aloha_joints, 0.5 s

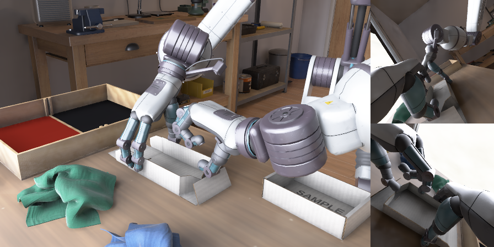R joints 22 38 -6 121 16 -82 41, 601 -372 33, 0 -1 -100, 94 -33 0, 99, tips 19 -5 154, 29 115 155, 5 114 155. L joints 93 11 -101 67 -15 48 76, 633 -277 72, -22 -57 -79, 28 74 -61, 35, tips 23 -20 141, 23 -97 143, 8 -54 93. Torso joints 483. Camera 1245 -22 401, -85 -37 -38, -40 92 0
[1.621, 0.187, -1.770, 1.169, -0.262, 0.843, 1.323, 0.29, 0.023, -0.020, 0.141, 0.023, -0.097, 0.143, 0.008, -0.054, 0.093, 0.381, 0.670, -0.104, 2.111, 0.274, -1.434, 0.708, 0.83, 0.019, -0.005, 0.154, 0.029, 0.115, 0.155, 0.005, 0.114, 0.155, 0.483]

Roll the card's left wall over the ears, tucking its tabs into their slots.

[1.694, 0.252, -1.827, 1.208, -0.268, 0.853, 1.349, 0.30, 0.023, -0.019, 0.141, 0.022, -0.097, 0.143, 0.008, -0.055, 0.093, 0.372, 0.665, -0.107, 2.106, 0.257, -1.413, 0.711, 0.71, 0.021, 0.012, 0.157, 0.030, 0.104, 0.156, 0.006, 0.107, 0.155, 0.482]
